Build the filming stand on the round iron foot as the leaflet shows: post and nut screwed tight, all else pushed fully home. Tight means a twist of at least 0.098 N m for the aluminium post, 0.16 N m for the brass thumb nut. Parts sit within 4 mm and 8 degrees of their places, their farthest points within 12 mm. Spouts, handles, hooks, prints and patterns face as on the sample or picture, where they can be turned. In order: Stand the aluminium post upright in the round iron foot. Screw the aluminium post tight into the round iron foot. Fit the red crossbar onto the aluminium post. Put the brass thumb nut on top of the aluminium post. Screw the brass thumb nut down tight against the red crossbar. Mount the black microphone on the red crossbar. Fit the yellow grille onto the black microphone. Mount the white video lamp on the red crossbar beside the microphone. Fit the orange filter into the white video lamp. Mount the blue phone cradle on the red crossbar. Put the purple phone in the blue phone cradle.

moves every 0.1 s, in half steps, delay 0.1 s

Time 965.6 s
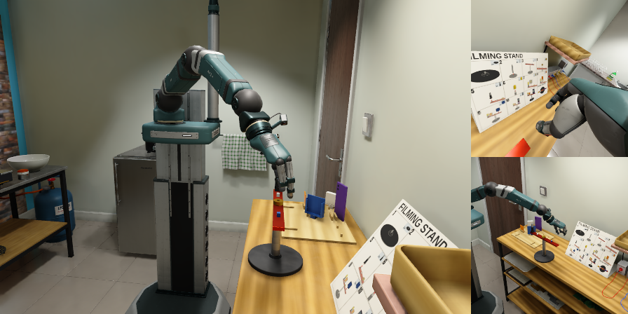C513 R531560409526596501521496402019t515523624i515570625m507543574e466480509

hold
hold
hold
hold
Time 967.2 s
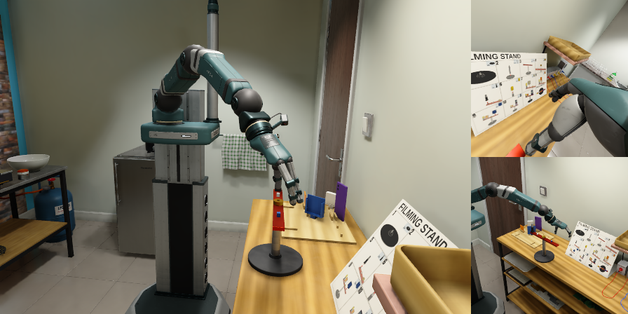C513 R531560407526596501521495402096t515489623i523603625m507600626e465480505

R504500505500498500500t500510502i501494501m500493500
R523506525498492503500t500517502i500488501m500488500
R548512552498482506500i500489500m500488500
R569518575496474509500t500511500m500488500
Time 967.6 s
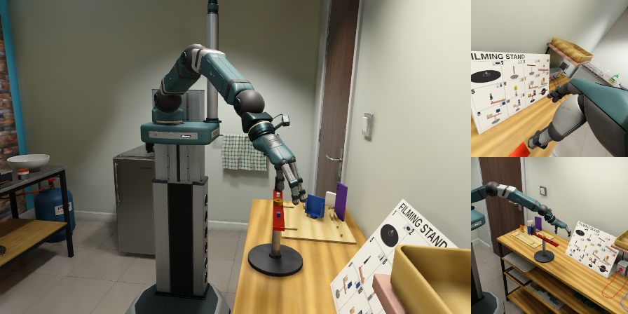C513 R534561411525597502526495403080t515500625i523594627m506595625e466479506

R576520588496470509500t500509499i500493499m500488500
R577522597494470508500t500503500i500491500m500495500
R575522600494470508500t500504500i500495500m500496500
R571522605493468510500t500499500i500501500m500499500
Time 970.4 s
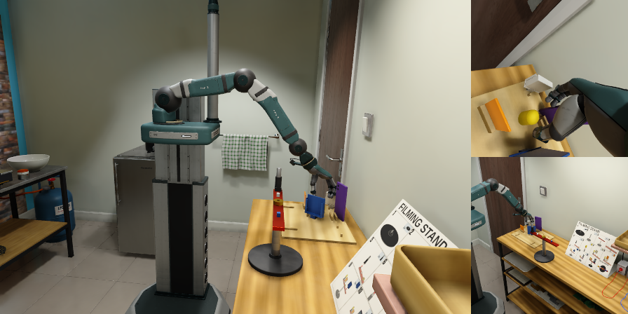C513 R596612547504597475598501518056t515511625i524582625m506583625e508494560

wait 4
R500498500
hold
hold
R500500500
hold
R500512500t500504500i500495500m500495500
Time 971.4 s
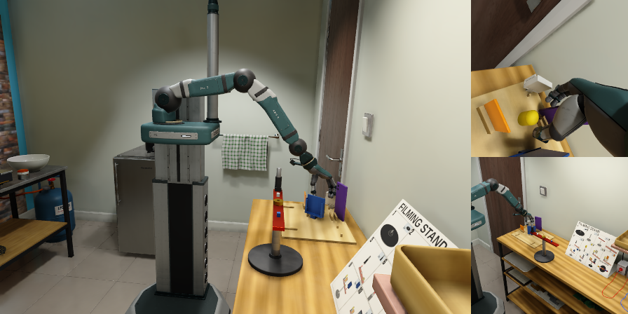C513 R596612547504597475598500518056t515511625i524582625m506583625e508494560

R498534499
R497550500t500504500i500495500m500495500
R497552500t500504500i500496500m500496500
R500542500t500500499i500499500m500499500
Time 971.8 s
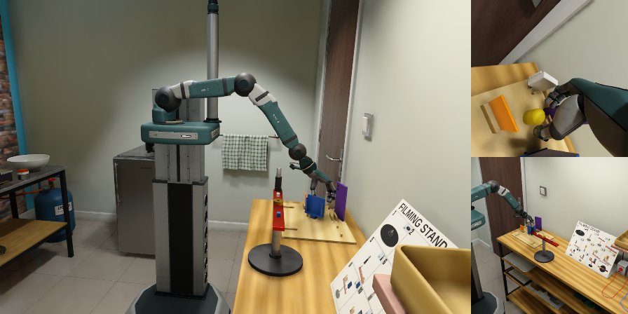C513 R596618547504597475598501518048t515515625i524578626m506578625e509499560

R500528500t500504500i500498500m500498500
R500516500t500503500
Ri500498500m500498500
Ri500499500m500499500
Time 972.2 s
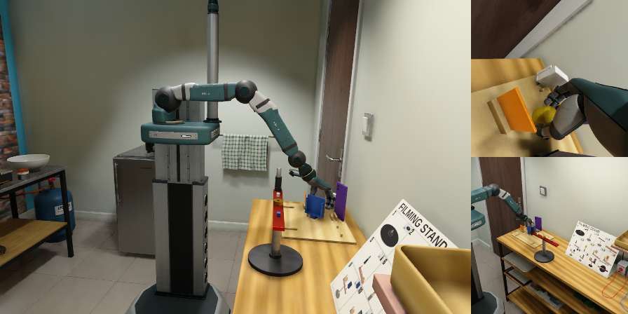C513 R596625547504597475598500518042t515518624i524575626m506575625e510505560

hold
Ri500501500m500501500
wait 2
Rt500505500i500495500m500495500
hold
Rt500505500i500494500m500495500
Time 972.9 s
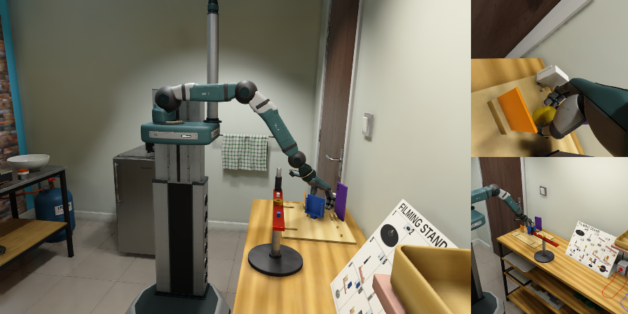C513 R596625547504597475598500518039t515520624i524574626m506574625e510505560

Rt500504500i500494500m500495500
Rt500504500i500494500m500495500
Rt500504500i500494500m500495500
Rt499500500i500500499m500495500
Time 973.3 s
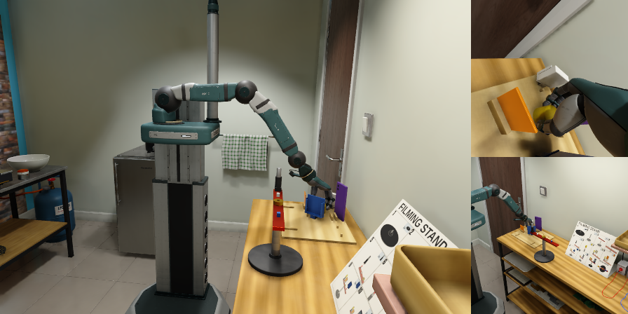C513 R596625547504597475598500518026t515525625i524566626m506567625e510505560

Rt500504499i500498499m500499499
Rt501509498i499496499m500499499
Rt501512497i499495499m500498498
Rt501508498m500497499
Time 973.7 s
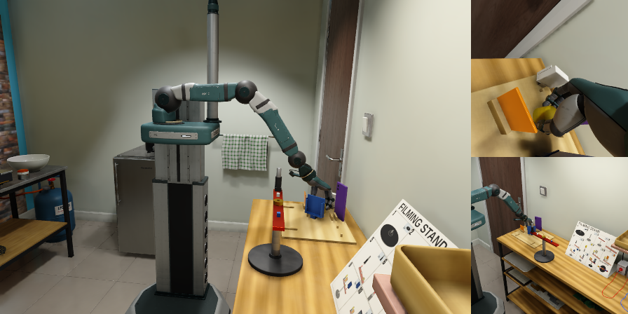C513 R596625547504597475598500518025t515525625i524566625m506566625e510505560

Rt501508498
R500494500m500496499
R499484502
R497470500t501509498i499494499
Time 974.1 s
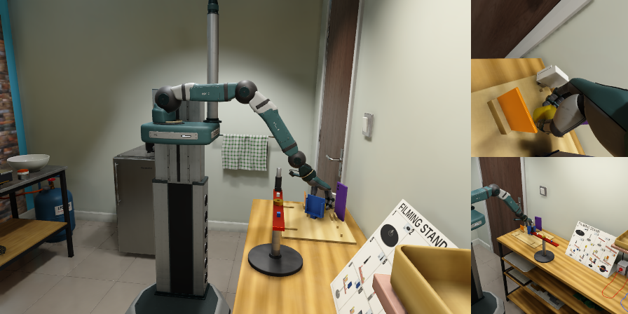C513 R596624547504597475598500518025t515526624i524566625m506566625e510505560

R498456499
R500436500
R500412500
R500394500
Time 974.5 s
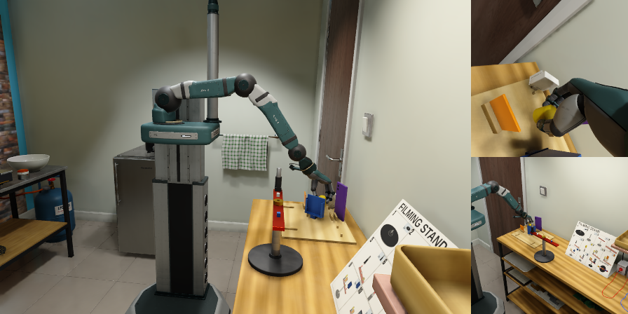C513 R596613547505597475598500518024t515526624i524565626m506566625e507492560

R498386499500500500500t501510498
R493386487500502500500t501511497i499493498m500495498
R483392467500506500500
R468410443500510500500
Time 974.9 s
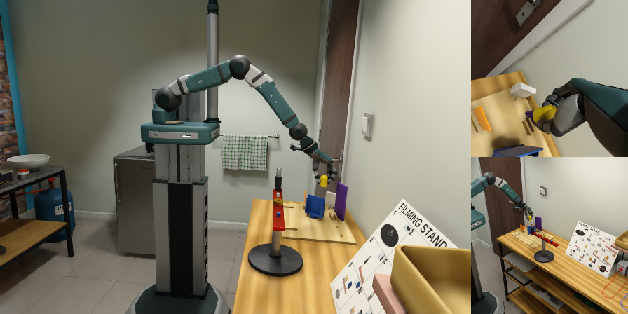C513 R595592546505597474598500518024t515526624i524565626m506565625e502478560

R453432424502514501500t501511498m500496499
R443448413500516503500
R436456409500518503500
R432460408500518500500
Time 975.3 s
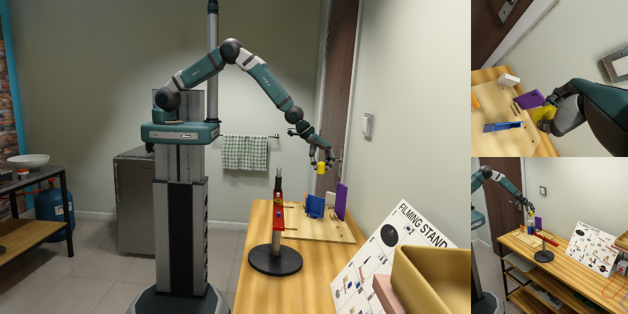C513 R586576532502597474600500508024t515526624i524565626m507565625e493465555

R430460411500518500500
R426458413500518500500
R423458416500520500500
R418458420500520503500
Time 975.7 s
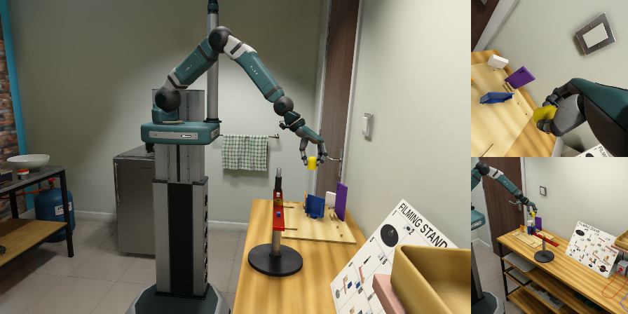C513 R571567513499597474600500494024t515526624i524565626m507565625e483455549

R416456423500518503500
R413456426499520502500
R411458429500520500500
R416476438500518500500
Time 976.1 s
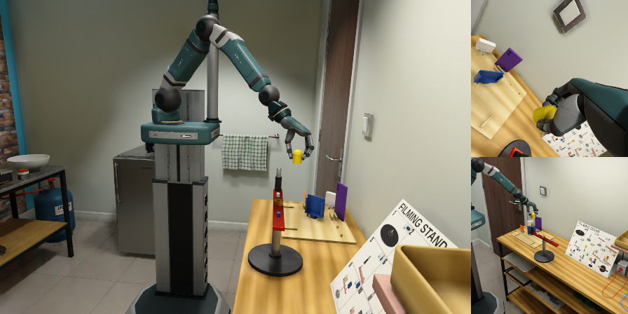C513 R553558498495597475598500480024t515526624i524565626m507565625e471447546

R431504452499514502500
R455518470500508503500
R479512484
R495502494500502500500
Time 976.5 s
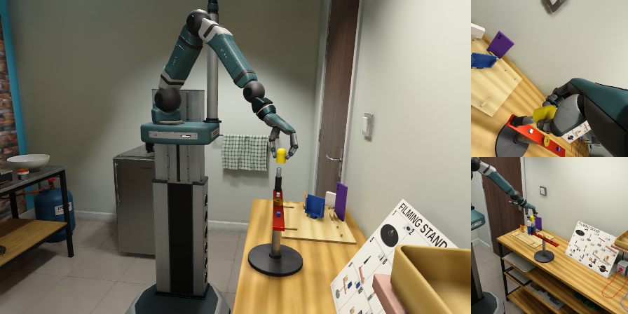C513 R539557488492597476595500470024t515526624i524565626m507565625e464443544

hold
hold
hold
hold
hold
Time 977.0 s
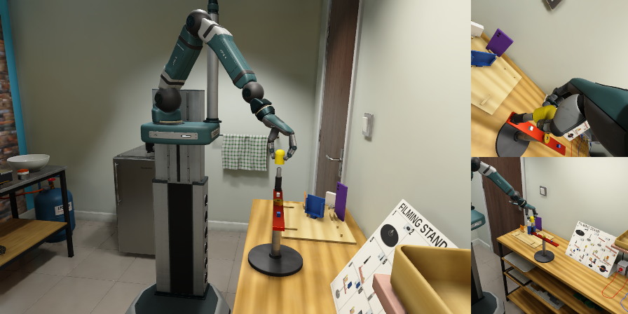C513 R538557488492597476595500469024t515526624i524565626m507565625e464443544

R498506499504506498500
R497512498510512497500
R500510497507510498500
R500504500503504500500
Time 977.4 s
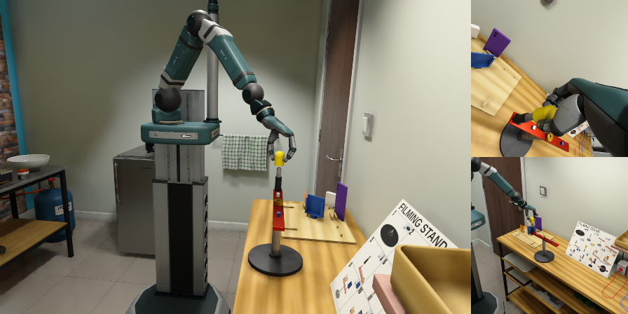C513 R538559487491598480593501464024t515526624i524565626m507565625e464444543

hold
hold
hold
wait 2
R500506500
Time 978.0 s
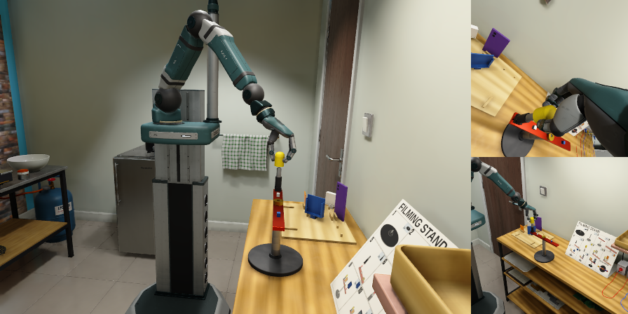C513 R538559488491598481593501463024t515526624i524565626m507565625e465444543

R501512498
R501516498
R500514500t502511497
R497510500
